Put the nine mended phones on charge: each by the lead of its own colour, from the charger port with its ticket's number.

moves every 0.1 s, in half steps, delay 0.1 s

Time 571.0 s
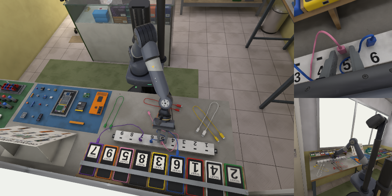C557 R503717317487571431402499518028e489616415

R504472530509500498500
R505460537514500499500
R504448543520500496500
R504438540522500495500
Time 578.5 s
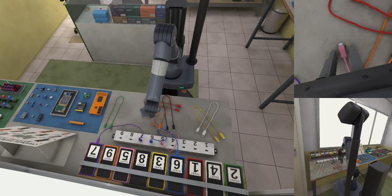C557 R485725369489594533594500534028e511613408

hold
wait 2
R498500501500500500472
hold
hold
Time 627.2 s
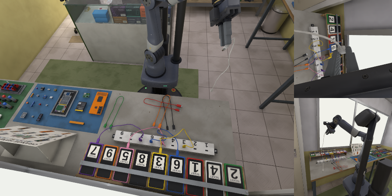C557 R562597367506562422515422440015e499596463

hold
hold
hold
hold
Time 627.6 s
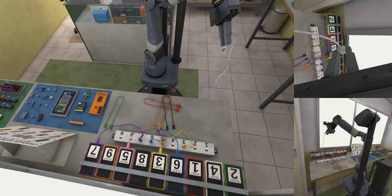C557 R562597367506562422515422440015e499596463

hold
hold
hold
hold
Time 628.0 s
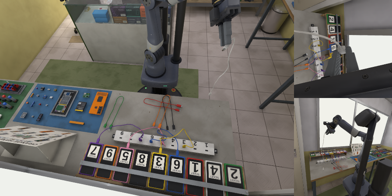C557 R562597367506562422515422440015e499596463

hold
hold
hold
hold
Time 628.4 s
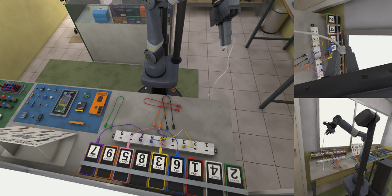C557 R562597367506562422515422440015e499596463

hold
hold
hold
hold
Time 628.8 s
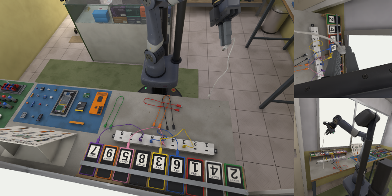C557 R562597367506562422515422440015e499596463

hold
hold
hold
hold
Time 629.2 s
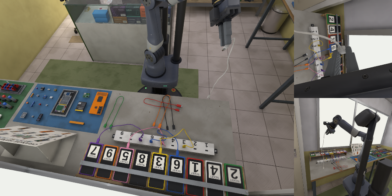C557 R562597367506562422515422440015e499596463

hold
hold
hold
hold
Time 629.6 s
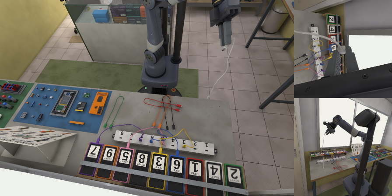C557 R562597367506562422515422440015e499596463

hold
hold
hold
hold
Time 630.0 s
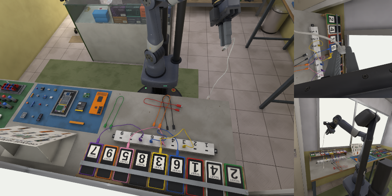C557 R562597367506562422515422440015e499596463

hold
hold
hold
hold
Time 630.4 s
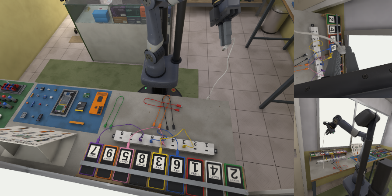C557 R562597367506562422515422440015e499596463

hold
hold
hold
hold
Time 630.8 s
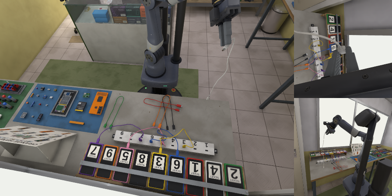C557 R562597367506562422515422440015e499596463

hold
hold
hold
hold
R497502500501506492500
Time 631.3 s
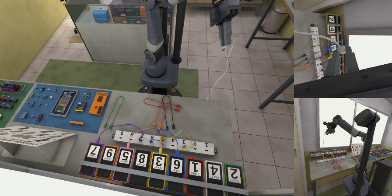C557 R562597367506562422515422440015e499596463

R497504497502516483500
R496508495506530472500
R498510494508540462500
R498512491508552452500
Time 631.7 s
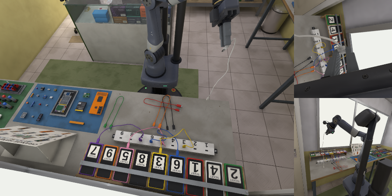C557 R562598366504563422498422437015e500596462

R498512491507560445500
R498512491504564445500
R497516487504564445500
R501530479502556452500
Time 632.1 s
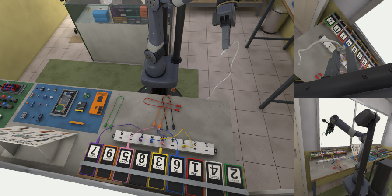C557 R562600364496566425444436447015e505596458

R502544470500546459500
R504564458497532471500
R505580447499520480500
R506594438499512486500
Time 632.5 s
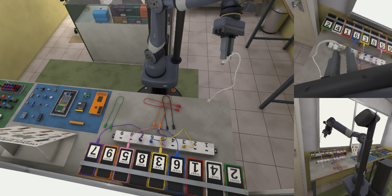C557 R563609358491568427414458472015e508597454

R500598440498506488500
R485600447500504490500
R467596460500504490500
R447592476500504487500
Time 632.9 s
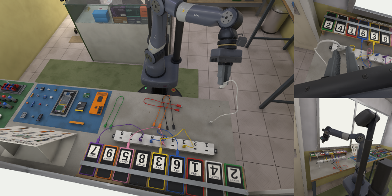C557 R563630344492569428408466478015e511598450

R430592485501506486500
R420592491501508486500
R416592492501508486500
R415588484503510485500
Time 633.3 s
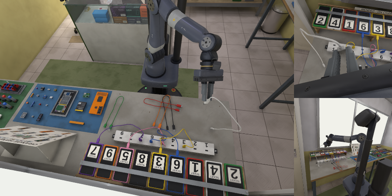C557 R550650340496570428405476482015e506597452

R420582472503514485500
R424580454501518486500
R429572439500522487500
R433568428500526487500
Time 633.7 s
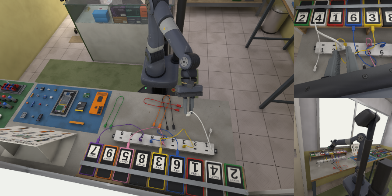C557 R532669334497571430401487492015e504597448

R439566426498526488500
R451570434497522490500
R464574449496518493500
R477578469499512496500
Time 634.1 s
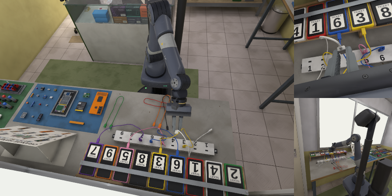C557 R519684318491571431401496510015e506602432

R490582488500506497500
R499582498
R503576503
R504566505
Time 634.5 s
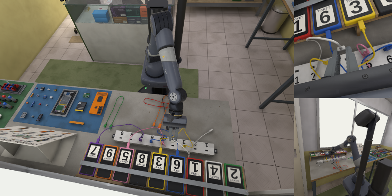C557 R516701314488571431401499516015e508607420

R504550505
R501530504
R501516504
R500508503
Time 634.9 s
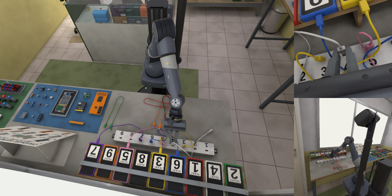C557 R517712314488571431401499515015e510611414

hold
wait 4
R500500503
hold
hold
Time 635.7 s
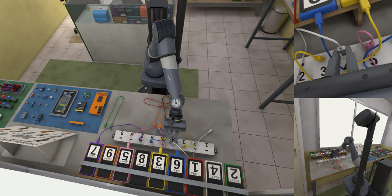C557 R518713315488571431401499515015e510611414

hold
R498504504
R500508503
R498510501
R498510501
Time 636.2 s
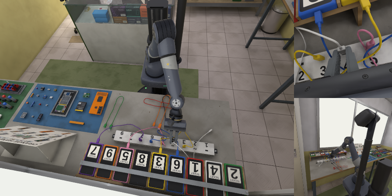C557 R518714315488572431401499515015e510612414

R498510501
R500510503
hold
hold
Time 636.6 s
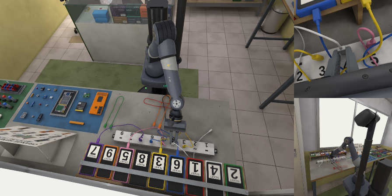C557 R518715315488571431401499515015e511612413

R498504501500500500500
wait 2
R498516501
R498526501
R497528500
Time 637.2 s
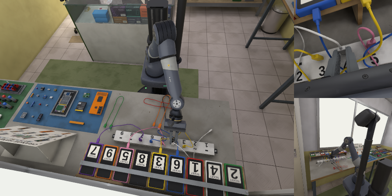C557 R518716315488571431401499515015e511613412

R496530498
hold
R497522500
hold
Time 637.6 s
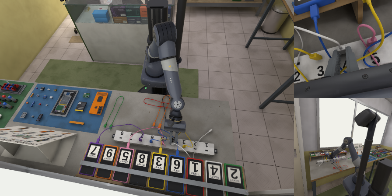C557 R518717315488570430401499515015e511613411

hold
R499524498503508500500
R499528498503514500500
R499528498504512499500
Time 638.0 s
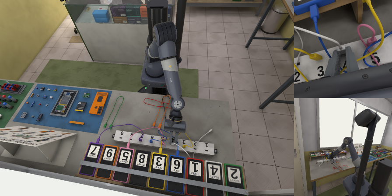C557 R518717315487570430402499517015e512614411

hold
hold
R497530500504492499500
R496534498504486499500
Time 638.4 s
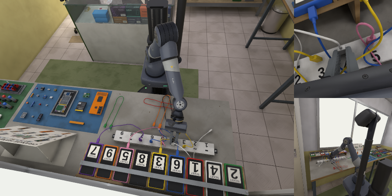C557 R518717315483569430403499522015e513614410

R497534500507490499500
hold
R497532500507498499500
hold
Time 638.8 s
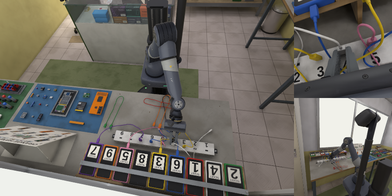C557 R518717315488569429401499516015e512614411

hold
R497528500
R497522500
R498512501
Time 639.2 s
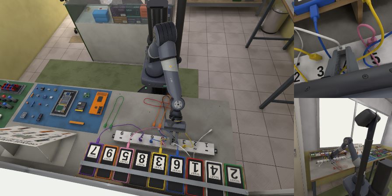C557 R518717315488569429401499516015e511614411

R498500501
R500488503
R498478504
R498472504
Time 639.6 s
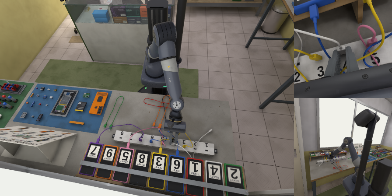C557 R518717314488572432401499516015e511613411

R498472504
hold
hold
hold
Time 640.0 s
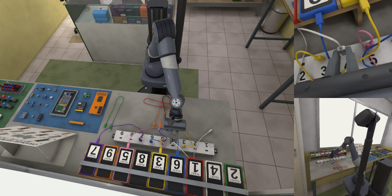C557 R518713315488571431401499516015e510611414

hold
R498506501
R500510500
R500510500
R498508501
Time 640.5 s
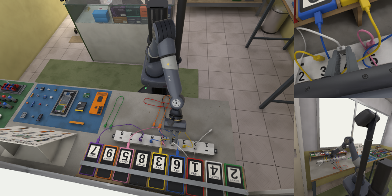C557 R518714315488571431401499516015e511612413

R498510501
R498510504
R500506503
hold
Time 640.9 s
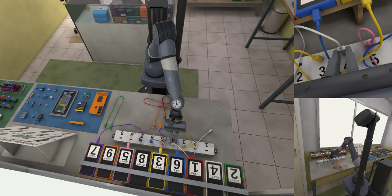C557 R518715314488571431401499516015e511612412

hold
R498516501
R498528501
R497530500
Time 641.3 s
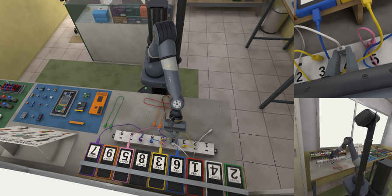C557 R518716314488571431401499516015e511613412

R499530498
hold
R499522498
hold
